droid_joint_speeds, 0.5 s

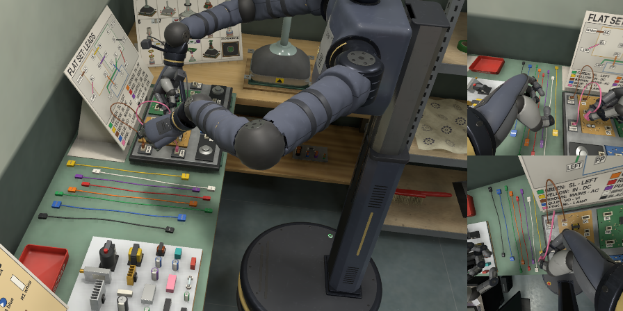R joints 63 26 -71 89 76 -72 102, 523 24 957, -38 73 -56, 60 -26 -76, 0, tips 15 36 124, 17 54 126, 7 45 63, -10 43 56, -22 42 51. L joints 90 55 -114 117 -141 42 -54, 534 141 971, 8 -61 -79, -91 -36 19, 15, tips 18 -26 106, 17 -68 108, 6 -44 74, -10 -40 66, -21 -39 60. Torso joints 756. Base. Camera 307 1279 1899, 1 -76 -65, -99 -8 7

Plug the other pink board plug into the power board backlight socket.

[0.05, 0.29, -0.27, 0.48, -0.80, 0.14, -0.32, 1.00, 0.000, 0.000, 0.000, 0.000, 0.000, 0.000, 0.000, 0.000, 0.000, 0.000, 0.000, 0.000, 0.000, 0.000, 0.000, 0.21, -0.37, -0.20, -0.43, 0.73, -0.19, -0.61, 0.85, 0.000, 0.000, 0.000, 0.000, 0.000, 0.000, 0.000, 0.000, 0.000, 0.000, 0.000, 0.000, 0.000, 0.000, 0.000, -0.001, 0.000, 0.000, 0.000]
